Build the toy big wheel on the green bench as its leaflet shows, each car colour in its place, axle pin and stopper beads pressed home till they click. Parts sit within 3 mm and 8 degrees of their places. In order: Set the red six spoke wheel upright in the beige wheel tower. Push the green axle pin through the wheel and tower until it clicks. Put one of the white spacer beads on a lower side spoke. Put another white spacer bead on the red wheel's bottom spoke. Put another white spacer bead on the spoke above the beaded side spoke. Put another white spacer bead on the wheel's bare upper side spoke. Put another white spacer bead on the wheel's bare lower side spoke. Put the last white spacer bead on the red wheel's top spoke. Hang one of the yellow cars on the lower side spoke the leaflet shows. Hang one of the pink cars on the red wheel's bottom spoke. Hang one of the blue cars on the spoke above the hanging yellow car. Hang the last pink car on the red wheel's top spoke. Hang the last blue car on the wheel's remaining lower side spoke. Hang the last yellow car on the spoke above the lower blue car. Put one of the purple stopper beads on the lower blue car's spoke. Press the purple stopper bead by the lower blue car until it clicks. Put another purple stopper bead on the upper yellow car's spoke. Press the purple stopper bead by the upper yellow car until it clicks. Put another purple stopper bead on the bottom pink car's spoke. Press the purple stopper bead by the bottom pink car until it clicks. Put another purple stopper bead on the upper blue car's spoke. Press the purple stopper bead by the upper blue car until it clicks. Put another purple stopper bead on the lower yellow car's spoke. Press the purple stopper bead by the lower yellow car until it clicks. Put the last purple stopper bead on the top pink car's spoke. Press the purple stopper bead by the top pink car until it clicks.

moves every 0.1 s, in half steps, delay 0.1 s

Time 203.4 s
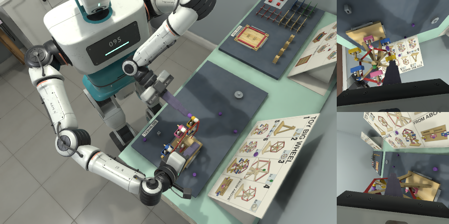C563 R516698316555550567469587461000e415666309 L508688343571551452563482575000e516607395

R486500512 L516498489
L516496487
R484500513 L516496487
hold
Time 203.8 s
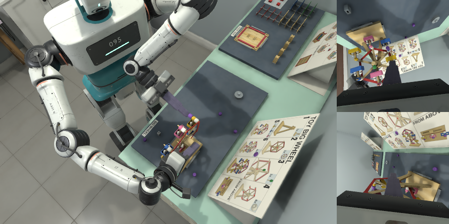C563 R516698316555550567469587461000e414667308 L509689343570552452564482574000e517607395

hold
hold
R488500510 L510496492
R490500508 L506496496
R494500506 L502498500496498496500
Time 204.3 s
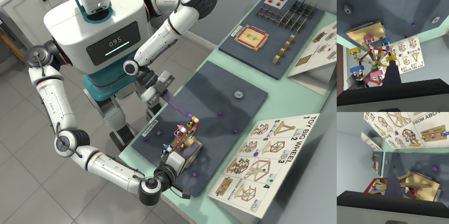C563 R516698316555550567469587461000e414667308 L508688342571552452564482575000e516607395

R496500504 L498500502
R498500502 L494502502498498498500
R500500500 L492500504
L494500502500498500500
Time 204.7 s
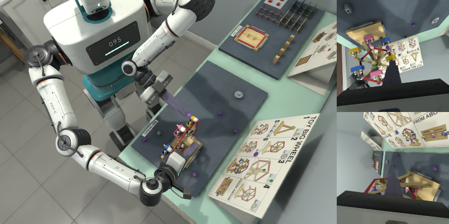C563 R516698316554550568469587461000e415666309 L508688343572550452563483576000e515607394

hold
hold
L500500502
R500500500
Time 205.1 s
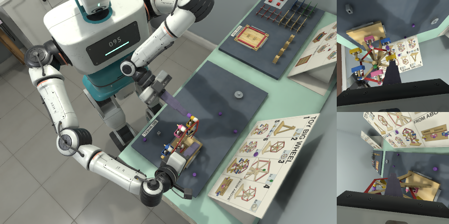C563 R516698316553550568469587461000e416666309 L507688343572550452562483576000e514607393

L500498502500500500532
L494482504498498504500
L492462506492496512500
R500500500 L512434494485492527500
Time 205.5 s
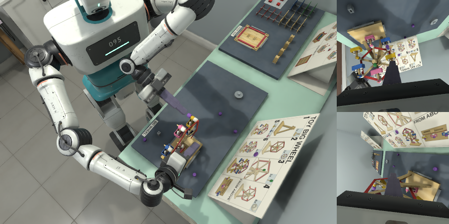C563 R516698316553550568469587461000e416666309 L506685344571551452562485577000e515606394

L535414479479488541500
L553416470476484551500
L563438468474480555500
L571482474476478557500
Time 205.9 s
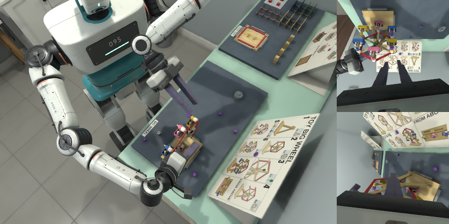C563 R516698316553550568469587461000e416666309 L515668340557565450553518583032e531602414

L576526484480476559500
L570552492482472559500
L560562498484470559500
L552566504490470558500
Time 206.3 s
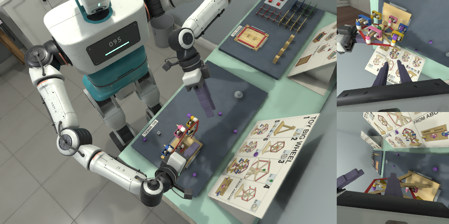C563 R516698316553550568469587461000e416666309 L530675336535578448519548586032e547615432

L550568506494468560500e528560551
L548570506496466560500e519552543
L548572508500466558500e515552534
L550574510504466556500e511548520
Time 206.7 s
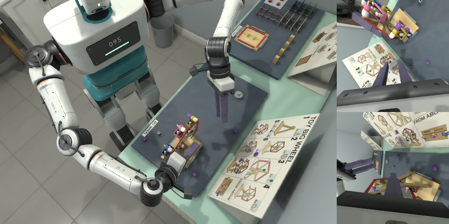C563 R516698316553550568469587461000e416666309 L541690338509586451474550582032e553629443

L552576512508466556500
L554584512512464556500
L556590512516464554500
L552590512515470544500
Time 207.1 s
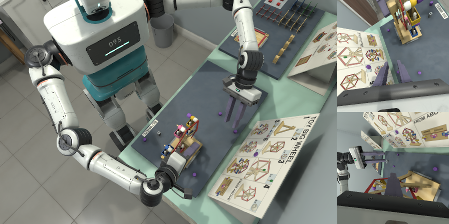C563 R516698316553550568469587461000e416666309 L553708341484588456435524572032e555640445

L546584512513478534500
L532562507509486522500
L518540503504490510500
L506520502502496502500
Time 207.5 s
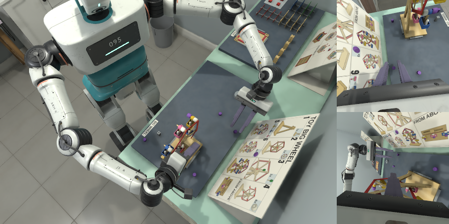C563 R516698316553550568469586461000e416666309 L562724343469586460422501563032e555651438

L502506500
hold
hold
hold
L500516500
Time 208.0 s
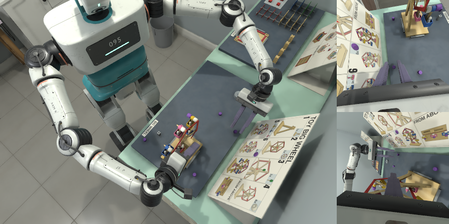C563 R516698316553550568469587461000e416666309 L562726343469587461422500562032e554652437

L500534500
L500542500
L502538500
L500528500
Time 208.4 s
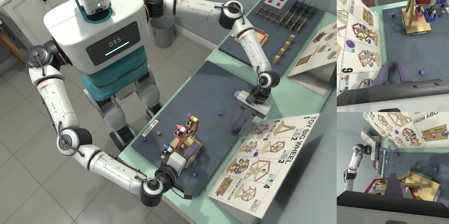C563 R516698316553550568469587461000e416666309 L563732343469587461422500562032e554655436

L500516500
L500508500
hold
hold
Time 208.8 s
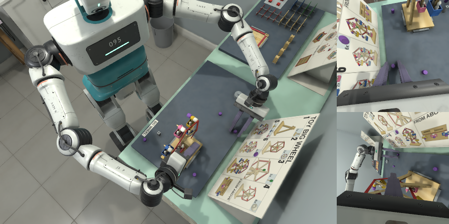C563 R516698316553550568469587461000e416666309 L563736343469587461422500562032e554657435

L500500500500498500468
hold
hold
hold
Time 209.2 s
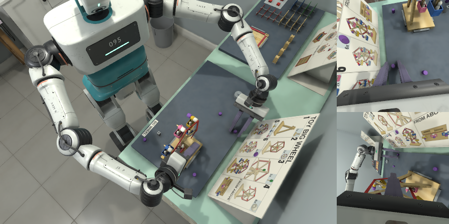C563 R516698316553550568469587461000e416666309 L563736343469587460421500561032e554657435

hold
hold
hold
hold
L500484500
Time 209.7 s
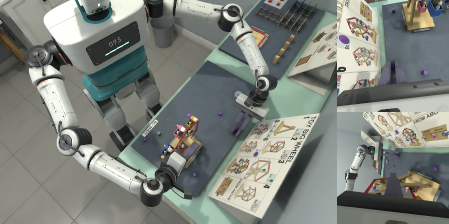C563 R516698316553550568469587461000e416666309 L563736343469587460421500562015e554657435

L498464500498502498500
L482436503494510486500e509456534
L460418507487518472500
L436432516483524463500
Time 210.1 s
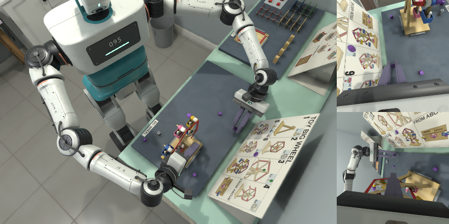C563 R516698316553550568469587461000e416666309 L560726343474587458425509565015e555652439

L421460527483528459500
L417480533483530455500
L417488537484532450500
L419494535488532448500
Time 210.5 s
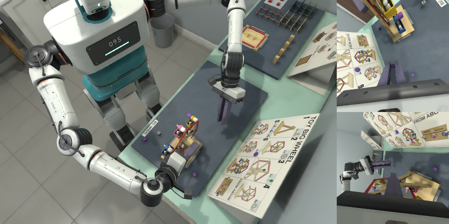C563 R516698316553550568469587461000e416666309 L543717349495586450449541575015e555644455

L423498529490532446500
L425500518494530444500
L424502506496528442500
L424502492500526440500
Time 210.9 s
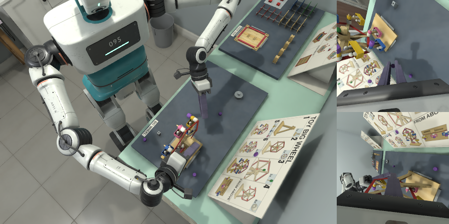C563 R516698316553550568469587461000e416666309 L526717355518580443489559580015e555644455

L423504482502526440500e479510337
L425504474504524442500
L425504468508520442500
L425506456512518444500
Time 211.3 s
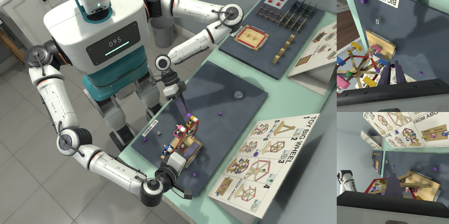C563 R516698316553550568469586461000e416666309 L509718350540568439531553579015e550647422

L422508445512516444500
L434508434512514450500e370498376
L453506423513512458500e377462406
L484504432511508472500e418456449
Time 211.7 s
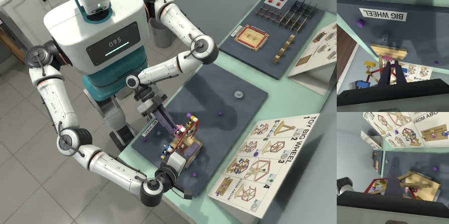C563 R516698316553550568469587461000e416666309 L494720337559553439556527578015e524650387

L507502456506504486500e469474483
L513502480504502496500
hold
hold
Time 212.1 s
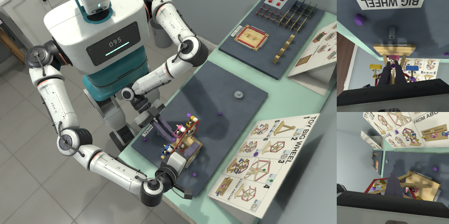C563 R516698316553550568469587461000e416666309 L495720328563549440561517578015e513644381

L500500500
hold
hold
hold
L504498498498500498500
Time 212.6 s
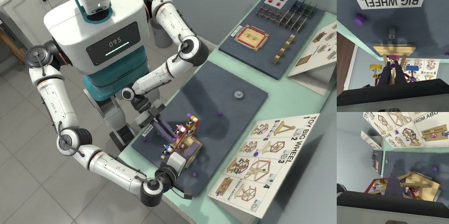C563 R516698316553550568469587461000e416666309 L495720328563550440561517578015e514644381

L506498496496500496500
L506500496
L506500496
L508500496
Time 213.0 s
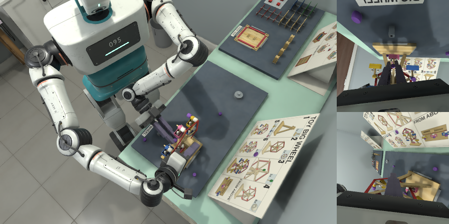C563 R516698316553550568469587461000e416666309 L496720328564547439561517577015e513644381

L508500496
L506500494
L506500494
L508500494
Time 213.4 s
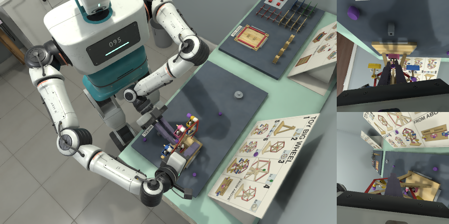C563 R516698316553550568469587461000e416666309 L498720327564547439561517577015e514644381

R498500502 L508500496
L504500498500500498500
hold
hold
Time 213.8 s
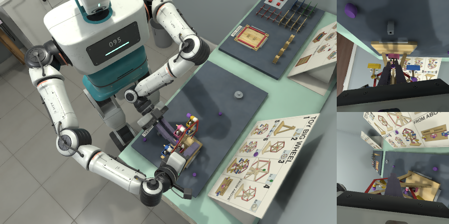C563 R516698316554550568469587461000e416666309 L498720326564547439561517577015e514643381

R500500500 L500498500
L498498502500500502500
hold
hold
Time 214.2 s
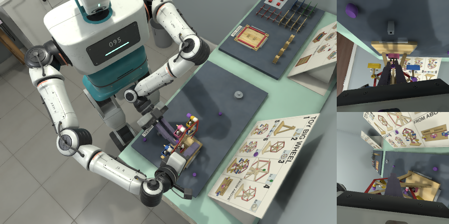C563 R516698316553550568469587461000e416666309 L498720326563548439561517577015e514643381

hold
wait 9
L498500502
hold
hold
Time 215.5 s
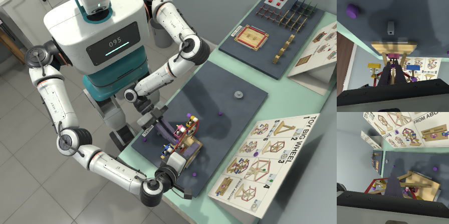C563 R516698316553550568469587461000e416666309 L498719326563548439561517577015e515643381

hold
hold
hold
hold
L500500500500500500510
L500500500500500500506
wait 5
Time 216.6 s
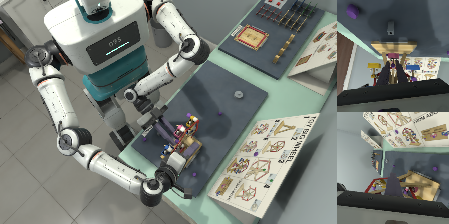C563 R516698316553550568469587461000e416666309 L498720326563548439561517577021e515643381

hold
L496500504
L490500508
L486502510
L486504508
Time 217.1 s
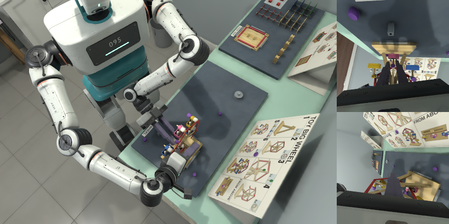C563 R516698316553550568469587461000e416666309 L497719327563548439561518577021e514644381

L490504506
hold
hold
L500500500500500500479
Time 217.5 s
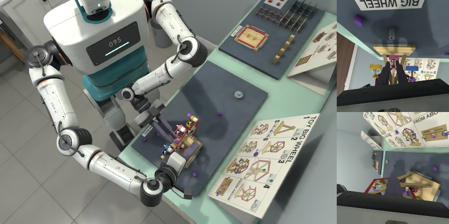C563 R516698316553550568469587461000e416666309 L495720329563548439561518577021e513645380

hold
hold
hold
hold
hold
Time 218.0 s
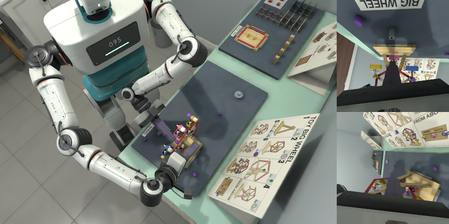C563 R516698316553550568469587461000e416666309 L495720329563548439561518577000e513645380

hold
L502500498
L506500496
L508502494500500498500
R498500502 L510502494
L512500492498500498500
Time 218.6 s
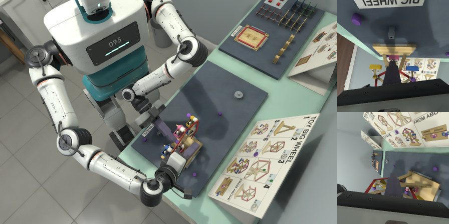C563 R516698316554550568469587461000e416666309 L496720328563547439561517577000e513645380

R496502504 L516500489
R494502506 L516500489
L518496489498498496500
L520496487
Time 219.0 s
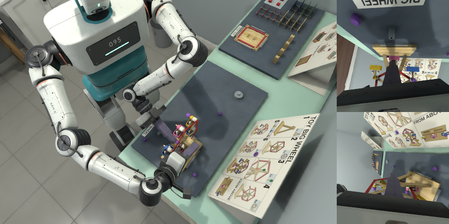C563 R516698316554550567469587461000e415666309 L496721327563547438562517577000e513645380

hold
hold
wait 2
L514496494
R498504504 L510494498
